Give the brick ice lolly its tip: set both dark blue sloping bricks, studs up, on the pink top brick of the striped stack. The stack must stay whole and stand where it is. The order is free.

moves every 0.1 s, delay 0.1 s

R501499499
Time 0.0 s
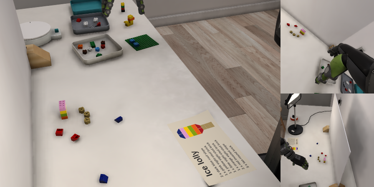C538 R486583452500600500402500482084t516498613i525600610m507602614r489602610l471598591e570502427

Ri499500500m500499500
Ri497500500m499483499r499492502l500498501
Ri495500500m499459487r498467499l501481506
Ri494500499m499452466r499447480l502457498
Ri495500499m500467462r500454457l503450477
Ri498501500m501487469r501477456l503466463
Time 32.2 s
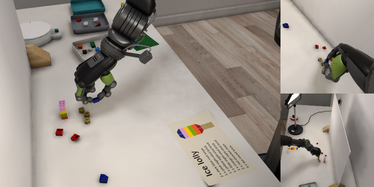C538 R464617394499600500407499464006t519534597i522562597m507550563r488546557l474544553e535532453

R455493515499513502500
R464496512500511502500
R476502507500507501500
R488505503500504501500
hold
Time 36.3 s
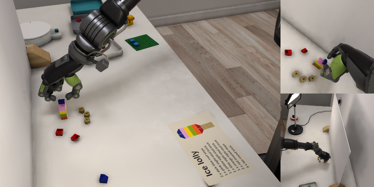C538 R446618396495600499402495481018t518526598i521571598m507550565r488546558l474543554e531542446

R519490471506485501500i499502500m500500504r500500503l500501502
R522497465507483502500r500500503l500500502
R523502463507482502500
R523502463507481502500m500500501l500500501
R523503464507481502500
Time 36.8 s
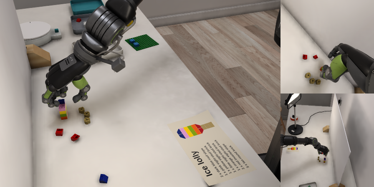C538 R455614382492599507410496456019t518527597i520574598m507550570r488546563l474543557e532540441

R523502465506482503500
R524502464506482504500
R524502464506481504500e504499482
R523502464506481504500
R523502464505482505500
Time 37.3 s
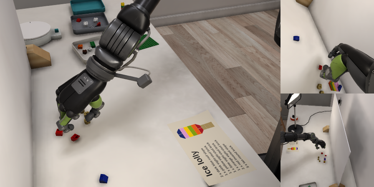C538 R466616365483598514428498431019t518527597i520574598m507550570r488546563l474544558e534540434

R524503464505482505500
R524503465505482505500
R523504466505482505500
R522506468504483505500
R516512477502488504500
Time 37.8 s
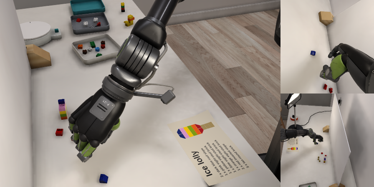C538 R476618349471594516452500413019t518527597i520574598m507550570r488546563l474544558e536543425

R509517488501493503500
R503515496
hold
hold
R501499501
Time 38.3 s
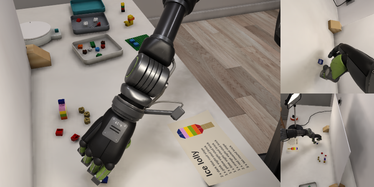C538 R479623344467593515460500409019t518527597i520574598m507550570r488546563l474544558e536546423

hold
hold
R498505499
R496512497500500499500
R496516496
R497514497
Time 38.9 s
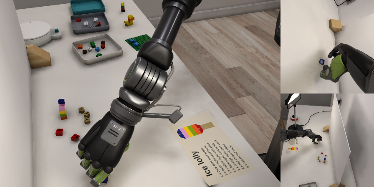C538 R478627343468593515460500409019t518527597i520574598m507550570r488546563l474544558e536551422

R499511499
R500509500
R501506500
hold
hold
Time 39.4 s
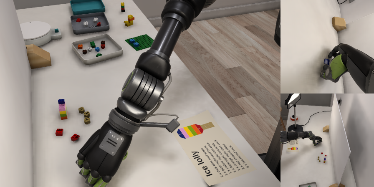C538 R477631343467593515459500409019t518527597i520574598m507550570r488546563l474544558e537554420

hold
Rt500505500i501495499
hold
Ri501495500
Ri500496500
Rt500502500i500496500
Ri501495499
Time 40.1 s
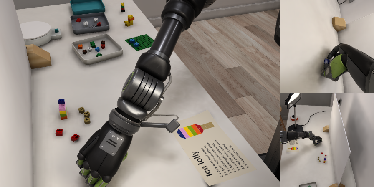C538 R477631343467593515460500409011t519532597i521568597m507550570r488546563l474544558e537554420

Rt500503500i501495499
Rt500503500i501495499
Rt500503500i501496499
Rt500500499i500499500
Rt500502498i500497499m500500498r500500498l500500499
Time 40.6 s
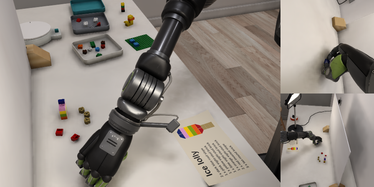C538 R477631343467593514460500409006t518534598i522563597m507550570r488546563l474544558e537554420

Rm500500497l501500498
Rt501504498i501496498r500500498
Rt501505498i501496498m500500497r500500498l501500498
Rt500503499i500497498r500500498l500500498
Ri500498499m500500498r500500498
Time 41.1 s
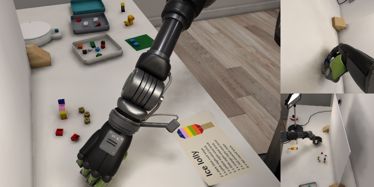C538 R477631343467593514460500409006t519534597i522562597m507550567r488546561l475544556e537554420

hold
Rl500501499
hold
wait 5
R501491500
R501483501
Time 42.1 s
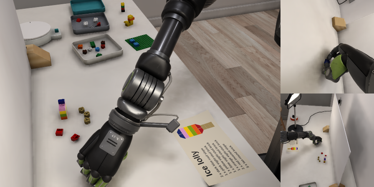C538 R477631343467593515460500409006t518534597i522562597m507550566r488546559l475545554e537554420

R500473502500501500500
R499471505500502500500
R493473514499508500500
R488478526499513500500
R483486535500518501500
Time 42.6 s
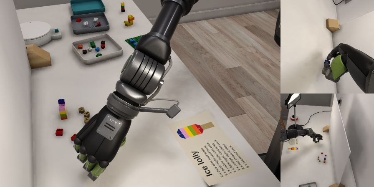C538 R475620346468594516454499411006t518534597i522562597m507550565r488546559l475545554e536544425

R481491539500520501500e501481509
R480494540500521500500e502484508
R480494541499521500500
R481494540500521500500
R481495541500521501500t501502499i500497498
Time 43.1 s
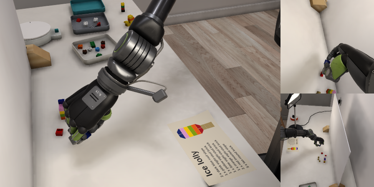C538 R466616365475594524428498431006t518534597i522562597m507550565r488546559l475545554e536537430

R480494540500520501500
R481495540500520501500t501503499
R480495540500521501500m500500499r500501499
R481494539500521501500
R481494538500520500500
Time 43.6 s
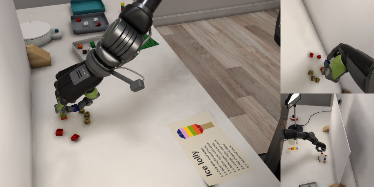C538 R457614384483594531409497459006t518534598i522561596m507550565r488547559l475545554e535536433

R484496534500517500500t501504498
R488501525500513500500r500500499l500500499
R493504515501508501500m500500499
R498504506
hold
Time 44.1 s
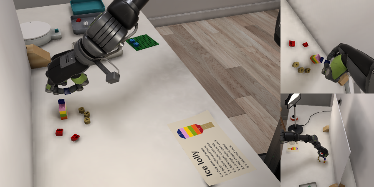C538 R450614397490593534402497480006t518534598i522561596m507550564r488547558l474545553e534539435

hold
hold
R503502505500500498500t501505498i500497499r500500499
R505505511500501495500m500501499
R509509519500502492500l500500499
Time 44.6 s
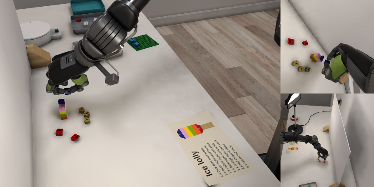C538 R451615399493594535402499481006t518534598i522561596m507550564r488547557l474545553e534539436

R511511524500502490500
R513513526500502489500
R512514526500501489500
R510517521500501491500
R507518514500501494500
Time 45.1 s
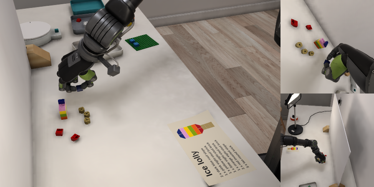C538 R457622411509593534403515483006t518534598i522561596m507551563r488547557l474545552e532539444

R504518507
R503517503
R501515500
R501513499
R501507499500500500500
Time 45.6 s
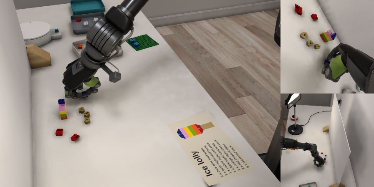C538 R458630412511593535403518484006t518534598i522561596m507551563r488547557l474545552e531544444

hold
hold
Ri500498499
Rt500501499i500499500
Rt500499500i500501500
Rt500498500
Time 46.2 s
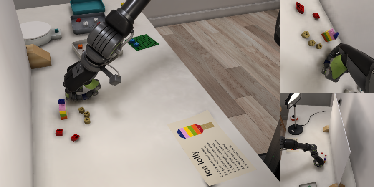C538 R458631412512593534403518484006t518534598i522562596m507551563r488547557l474545552e531544444

Rt500497500i500502500
Rt500495500i499508501m500500503r500500502l500500501
Rt500492500i498511501m500500504r500500503l500499503
Rt500495500m500499506r500499503
Ri499507501m500500504r500500502l500498503
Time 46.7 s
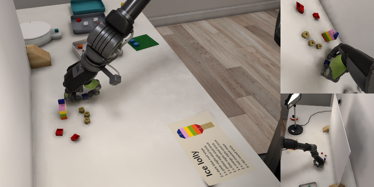C538 R458631412512593534403518484016t518528598i520570597m507550566r488547559l474544553e531544444

Rm500500504r500499504l500500504
Ri499503501
hold
Ri499503501
Rr500500501
R501499500
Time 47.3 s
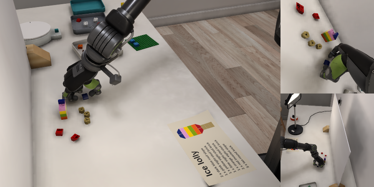C538 R458630412511593534403518484020t518526598i520574597m507550571r488546563l474544558e531544444

R501493501498499500500
R501486502496498501500
R501485503492496502500i500499500
R502489504489495503500i500498500e504485522
R502494506487494504500t500501500
R502495506486494504500
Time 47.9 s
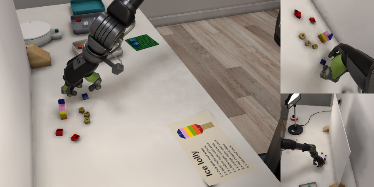C538 R458626413507597524404513477020t518526598i520575598m507550571r488546564l474544558e533538452

R503495506486495503500
R503495505486495503500
R503496504488496503500
R502497503490497502500
R502498502
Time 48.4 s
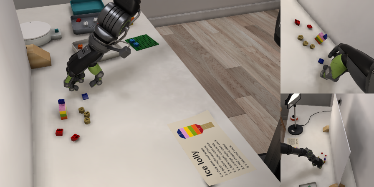C538 R458624415500600503405501468019t518527598i520574598m507550571r488546564l474544558e535537464

hold
hold
hold
R499505495500499501500
R497510492500498501500
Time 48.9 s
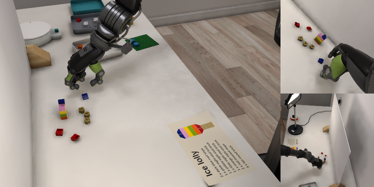C538 R458625416500600500406500467019t518527598i520574598m507550571r488546564l474544558e535537465

R497514491
R498513494500499500500
R500512497
R500509499
R500505500
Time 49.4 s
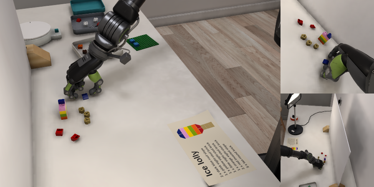C538 R457631413500600500406500465019t518527598i520574598m507550571r488546564l474544558e533542462

hold
hold
Rt500501500i500497500
Rt500503500i501495500
Ri501495499
R501499499t500503500i501495499
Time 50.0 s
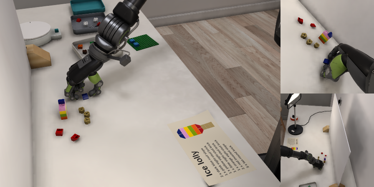C538 R457632413500600500406500465015t518529598i520570598m507550571r488546564l474544558e533542462

Rt500503500i501495499
Ri500495500
Rt500503500i500495500
Rt500503500i500495499
Rt500503500i501495499
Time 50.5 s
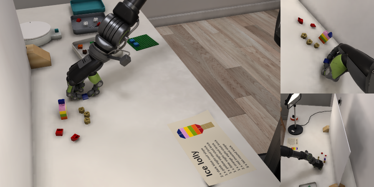C538 R457632413500600500406500465007t518533598i521563597m507550571r488546564l474544558e533542462

Rt500499499i500499499
Rt500502498i500498498m500500499r500500499l500500499
Ri501497498m500499497r500500497l500500498
Rt501504498
Ri501496499m500500497l501500498
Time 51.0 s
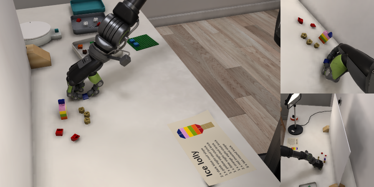C538 R457632413500600500406500465006t518534597i522562596m507550568r488546561l474544556e533542462

Rm500500497r500500498l501500498
Rr500500498
Rm500500497r500500498l500500498
R501496499
R501490499m500500498r500500498l500500498
R501482499
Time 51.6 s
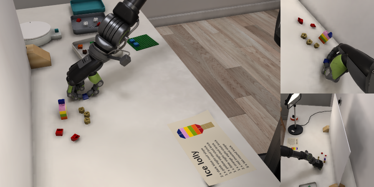C538 R457631413500600500406500465006t519534597i522562597m507550564r488546559l475544554e533542462

R501476500
R501472499
R501471497501501500500
R497472489500504501500
R492475477500508501500
